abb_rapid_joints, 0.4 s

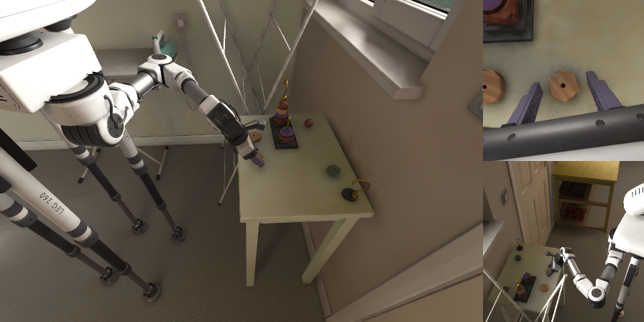R joints -99 88 97 139 127 77 -73, 617 210 24, 46 25 -85, 48 -88 0, 66. Torso joints 575. Base. Camera 707 -333 580, -18 66 -73, 97 25 -2
MoveAbsJ [-98.8,87.6,97.0,139.1,127.1,77.0,-73.2], vmax, fine, tool0;
g_MoveTo 65.6;
Set_torso [575.3];
Set_base [0.0,0.0,0.0];

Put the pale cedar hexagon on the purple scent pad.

MoveAbsJ [-98.7,87.2,97.8,138.7,128.0,76.7,-73.2], vmax, fine, tool0;
g_MoveTo 34.6;
Set_base [-0.1,0.0,0.0];
